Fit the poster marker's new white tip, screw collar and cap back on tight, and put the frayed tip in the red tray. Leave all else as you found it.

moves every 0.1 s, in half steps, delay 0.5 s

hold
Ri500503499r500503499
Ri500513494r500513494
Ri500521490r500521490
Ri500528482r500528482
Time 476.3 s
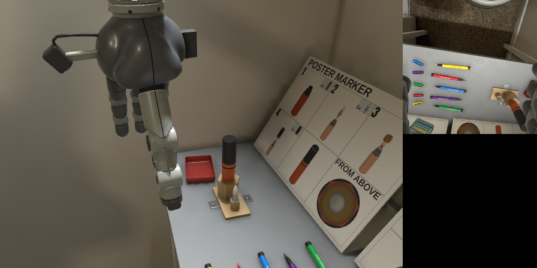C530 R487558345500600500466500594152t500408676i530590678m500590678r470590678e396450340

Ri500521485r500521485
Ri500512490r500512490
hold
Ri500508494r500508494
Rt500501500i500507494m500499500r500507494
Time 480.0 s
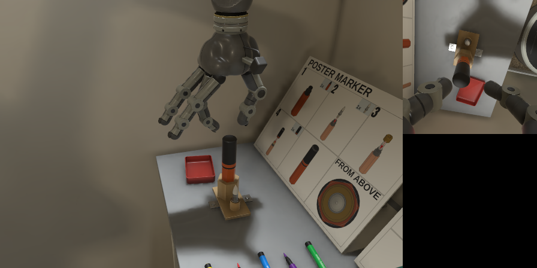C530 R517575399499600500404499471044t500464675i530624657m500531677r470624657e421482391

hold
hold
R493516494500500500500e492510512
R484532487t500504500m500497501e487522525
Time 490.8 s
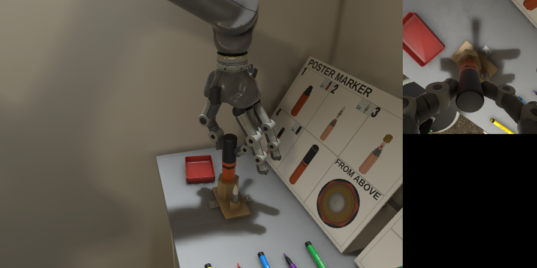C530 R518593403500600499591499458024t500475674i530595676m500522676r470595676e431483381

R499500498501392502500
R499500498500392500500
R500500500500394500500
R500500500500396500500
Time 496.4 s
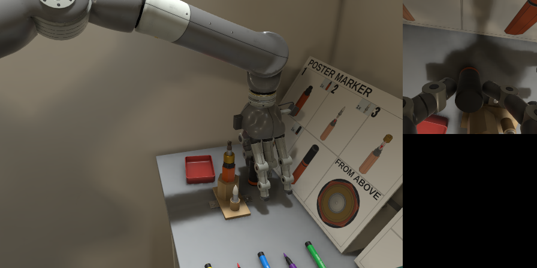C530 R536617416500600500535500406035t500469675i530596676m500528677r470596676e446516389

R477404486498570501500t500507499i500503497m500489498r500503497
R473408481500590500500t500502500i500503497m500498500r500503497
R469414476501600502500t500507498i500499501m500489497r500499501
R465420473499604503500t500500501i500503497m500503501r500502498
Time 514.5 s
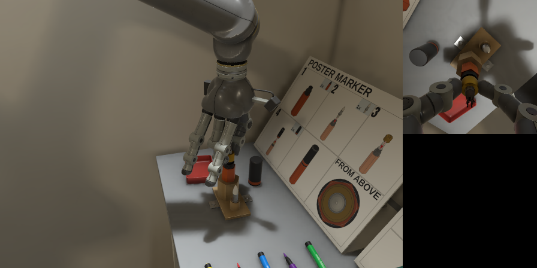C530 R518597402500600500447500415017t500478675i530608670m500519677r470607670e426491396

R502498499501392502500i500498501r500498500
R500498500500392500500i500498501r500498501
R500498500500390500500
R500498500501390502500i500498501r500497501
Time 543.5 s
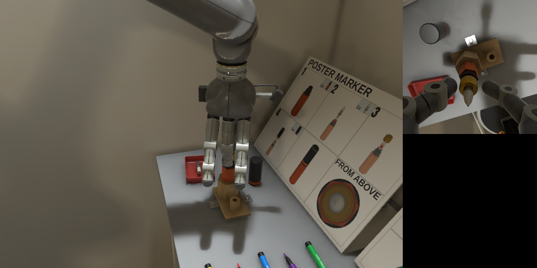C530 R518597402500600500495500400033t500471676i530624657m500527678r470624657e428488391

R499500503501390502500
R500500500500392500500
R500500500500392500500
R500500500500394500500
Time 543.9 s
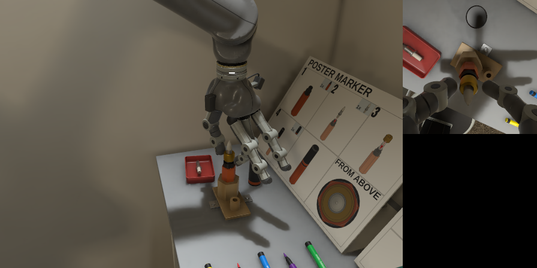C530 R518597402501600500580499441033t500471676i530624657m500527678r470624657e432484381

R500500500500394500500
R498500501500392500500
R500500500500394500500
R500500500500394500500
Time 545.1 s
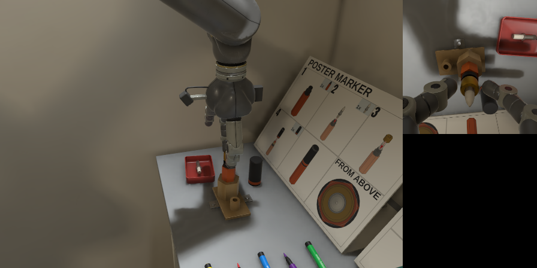C530 R518597403500600500470500595033t500471676i530624657m500527678r470624657e441482360

R499500498500402500500t500503500m500497500
R500500500500432500500t500505500m500495500
R500500500500470500500t500505500m500495500
R501500502500492500500t500505500m500495500
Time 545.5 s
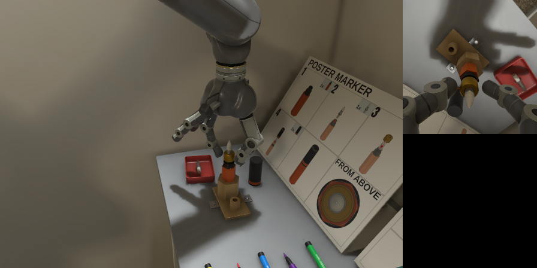C530 R517598403500600500409500542033t500471676i530624657m500527678r470624657e444483355

Rt500505500m500495500
Rt500506498i500499501m500491497r500499501
Rt500515494i500496503m500476489r500494505
R499500498500504500500t500521490i500493505m500467483r500493506
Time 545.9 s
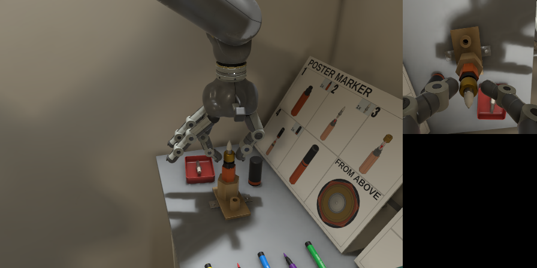C530 R518598402500600500400500492026t500474676i530624657m500523678r470624657e445484351

R500500500500536500500t500520491i500492506m500470485r500492506
R499500503502578499500t500521491i500492506m500469485r500492506
R499498503500598500500t500519493i500493505m500470487r500492506
R500498500500602500500t500522491i500493505m500466484r500492505
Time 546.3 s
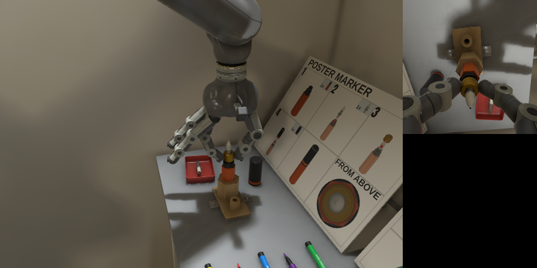C530 R518598402500600500400500491019t500477676i530623658m500520678r470623658e445484352

R503500501500604500500t500524489i500493505m500463481r500492505
R500500500500604500500i500493504r500492505
R500500500499604498500t500522490i500493504m500465482r500492505
R502500499499604498500i500493504m500466483r500492505
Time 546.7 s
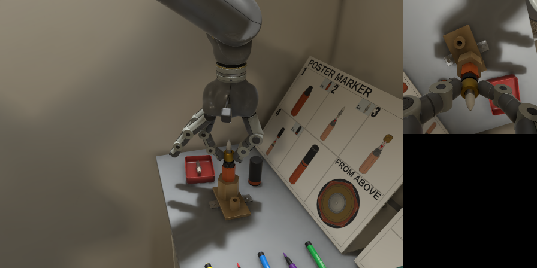C530 R518598403500600500405500531017t500478675i530615664m500519677r470615665e445484353

R502500499500606500500t500522491r500492504
R502500499500608500500i500496503r500494503
R502500499500608500500i500495503r500496502
R501500497500608500500
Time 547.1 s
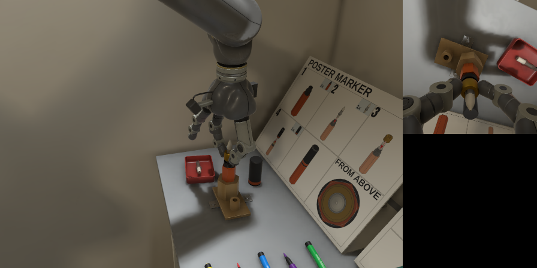C530 R518598403500600500465500594017t500479675i530606669m500519677r470604671e441482360

R501500497500608500500t500521491i500494503r500498501e485502537
R501500497500608500500
R501500497500608500500
R500500496500608500500
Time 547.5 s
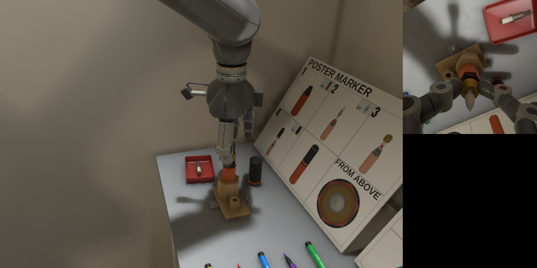C530 R518598403500600500546500589017t500479675i530601673m500519677r470597676e439482366

R500500496498608501500
R498500496498608501500
R498500496500608500500
R498500496500610500500
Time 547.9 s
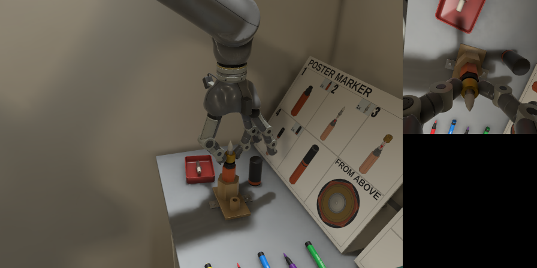C530 R518598403500600500597500525017t500479675i530595676m500519677r470595676e435483374

R498502496500612500500
R497502497500612500500
R497500497500612500500
R495502498500614500500
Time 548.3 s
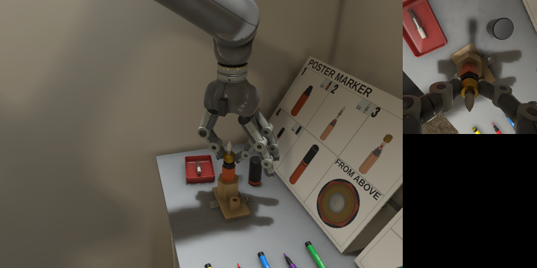C530 R518598403500600500583500445017t500479675i530595676m500519677r470595676e432484381

R496502500501614502500
R496502500501614502500
R496502500498612501500
R496502502498612501500
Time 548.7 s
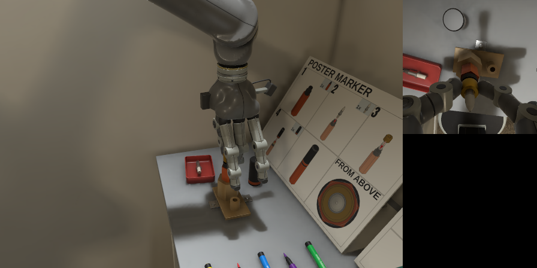C530 R518598402501600500511500401017t500478675i530595676m500519677r470595676e429487389

R499502503500612500500m500467484e485538543
R499502503500614500500t500516494i500491503m500475489r500494502
R498502501500614500500t500510497m500483494r500492503
R500502500500584500500t500505498i500497501m500492497r500497501
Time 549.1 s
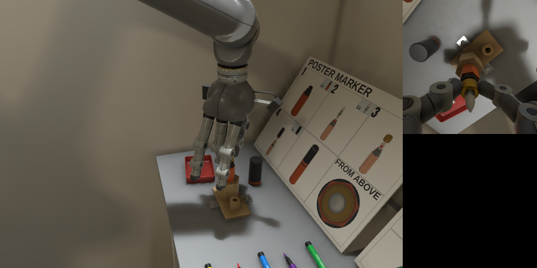C530 R518598402500600500430500428017t500478675i530595676m500519677r470595676e426493397

R500502500500540500500t500500499i500506498m500499500r500504499
Rt500499500m500501500r500506498
R500502500500496500500t500498500m500502500
R500502500500464500500t500497500m500503500
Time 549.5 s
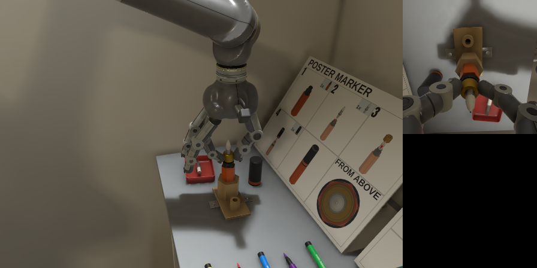C530 R518598402500600500400500508018t500478675i530589678m500519677r470591678e423501405

R499500498500420500500t500495500i500511495m500505500r500510494
R499498498500394500500t500495500i500519489r500517491
R501498497500386500500i500520488r500519489
R502498499500386500500i500516489r500518488
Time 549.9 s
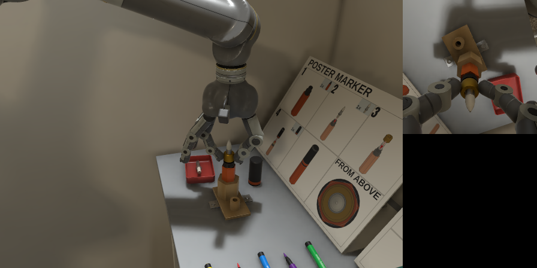C530 R518598402500600500403500525022t500476675i530594676m500521678r470594677e422503407

R502498499500386500500i500512491r500511491
R500498500500388500500i500509493r500510492
R500500500500388500500i500507495r500507494
R500500500500388500500
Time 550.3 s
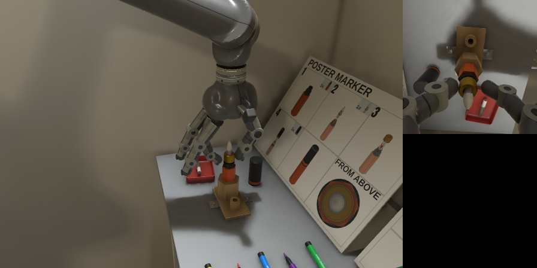C530 R517599402500600500407500463031t500472675i530607670m500526678r470606671e424498402

R502498499500388500500
R502498499500388500500r500502498
R500498500501388502500
R500500500501388502500r500504496
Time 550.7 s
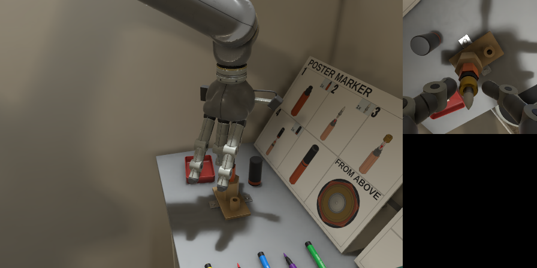C530 R518598402500600500469500405033t500471675i530622659m500527678r470622659e427491394

R502500499502388499500
R500500500500390500500
R500498500500390500500r500504496
R499498503501392502500r500503497
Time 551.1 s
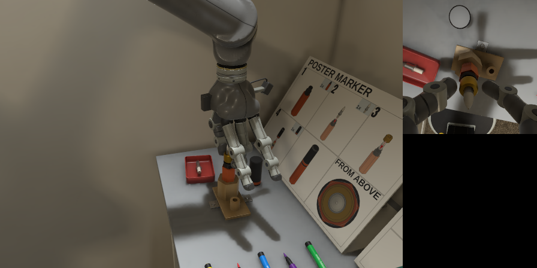C530 R518598402500600499562500422033t500470675i530625657m500527678r470622660e431485384

R500500500501394502500
R500500500500394500500
R500500500500394500500
R498500501500392500500
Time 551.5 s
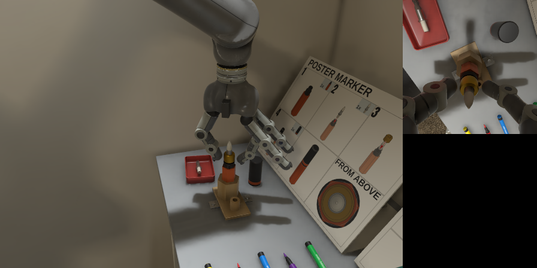C530 R518598402501600500599499486033t500470675i530625657m500527678r470622660e434483378

R500500500500392500500
R500498500500394500500r500503497
R499500498500394500500e509502479
R497500499500392500500
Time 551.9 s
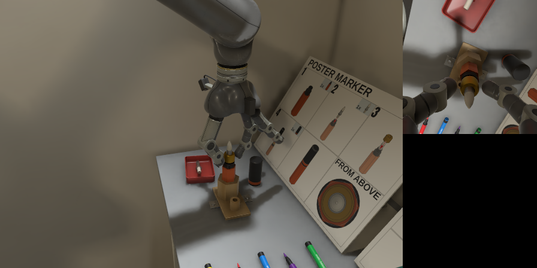C530 R518598403500600500570500571033t500470675i530625657m500527678r470621660e438482369

R498500501500392500500r500503497
R500500500500394500500
R500500500500396500500
R500500500500398500500r500503497
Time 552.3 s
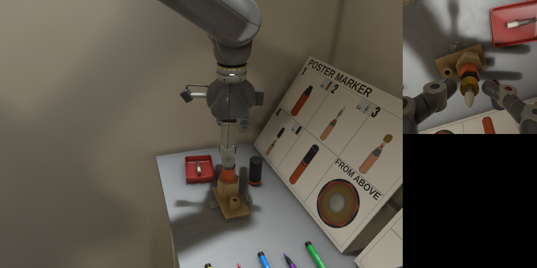C530 R518598403500600500494500600033t500470675i530625657m500527678r470620661e440482363

R499500498500398500500
R499500498500398500500r500506495
R499500498500424500500t500508500m500495500
R500500500500464500500t500509500
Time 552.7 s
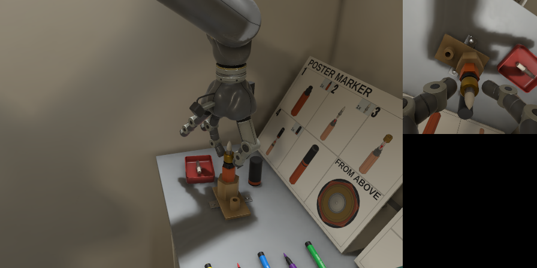C530 R518598403500600500422500563033t500470675i530625657m500527678r470619662e443483357

R501500502500488500500t500504500
R500500500t500504500m500495500
Rt500505498i500499501m500491497
Rt500517494i500496503m500474489r500497503
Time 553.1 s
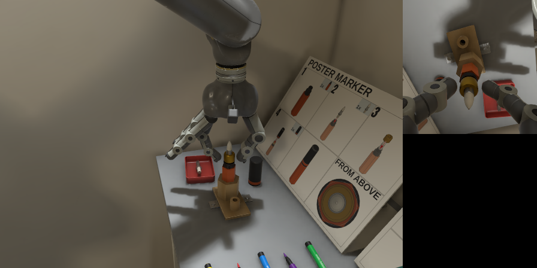C530 R518598402500600500400500496031t500471675i530625657m500526678r470621660e445484352

Rt500528487i500493506m500460478r500493506
R500500500500508500500t500528487i500493506m500460478r500490508
R500498500500546500500i500492506
R499498503500584500500t500524490i500492506m500464482r500492506
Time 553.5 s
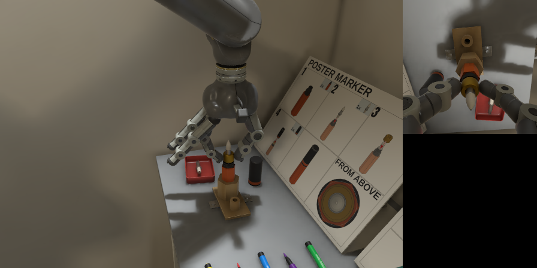C530 R518598402500600500400500491021t500477676i530625657m500521678r470624658e445484351

R499498503500600500500t500523490i500492506m500465483r500492505
R500498500500604500500i500492505r500492505
R502500499500604500500i500492505r500492505
R500500500500604500500r500492505
